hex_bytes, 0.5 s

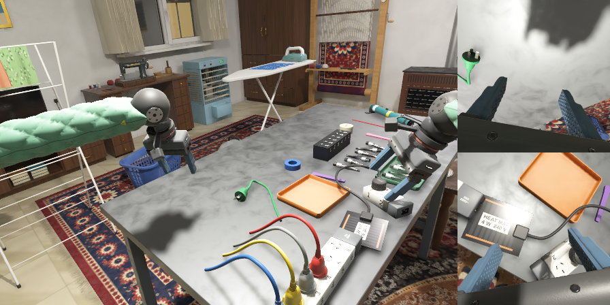R 341 376 613, -43 85 29, 5 -30 95, 90. L -170 356 724, 13 94 31, -97 4 26, 71. Camera 498, -4 40 91, 100 9 0

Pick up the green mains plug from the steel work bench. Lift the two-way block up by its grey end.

6B287A7F467281DC453586F25718F184572D911683
